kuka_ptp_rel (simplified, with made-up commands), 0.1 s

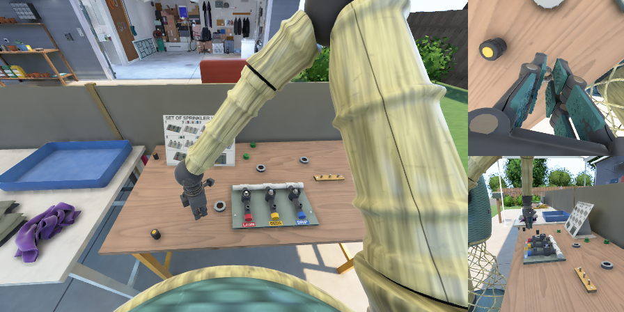R joints 133 -2 49 125 -64 -37 158, 462 134 85, 0 1 -100, -87 -49 0, 11. Torso joints 608. Base. Head 0 41. Camera 135 -1 665, 76 -1 -65, -1 -100 0

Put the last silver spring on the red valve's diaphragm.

PTP_REL {A1 0.03, A2 2.32, A3 -1.10, A4 0.58, A5 -0.57, A6 -0.51, A7 -1.69}
GRIP(9.4)
SET_torso({t1 0.8})
